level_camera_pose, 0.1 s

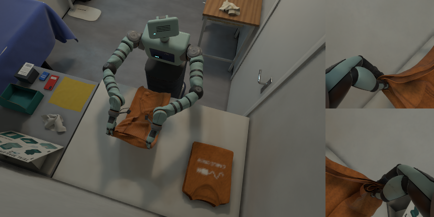R -298 1102 341, -14 90 -41, -29 -43 -85, 0, tips 13 30 105, 17 42 105, 2 42 105. L -73 1102 264, -14 90 -41, 29 43 85, 0, tips 13 -30 106, 18 -42 106, 6 -43 106. Base. Camera 1315, 1 91 42, 100 -1 0
R426775335486590459471457415000t500500500i500500500m500500500 L482775316486590459529543585000t500500500i500500500m500500500 B500500500

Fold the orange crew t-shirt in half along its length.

R426775336486590459471457415000t503528487i498482491m502493496 L482775316486590459529544585000t502469486i498518491m498509495 B532500500
